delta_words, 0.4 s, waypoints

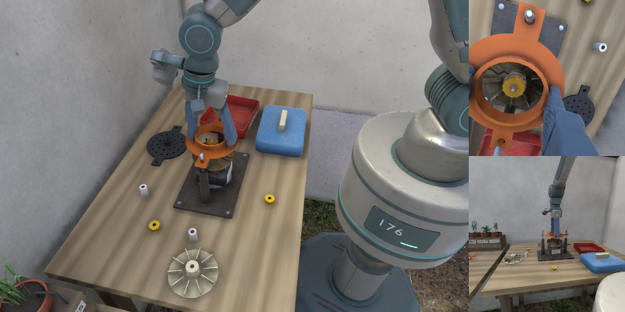R -91 465 561, -14 99 3, -96 -14 22, 79. Base. Camera 620, 0 69 72, 100 0 0

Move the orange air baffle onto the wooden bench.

R right 3 up 52 near 4 tipaway 0 close 9 B500500500
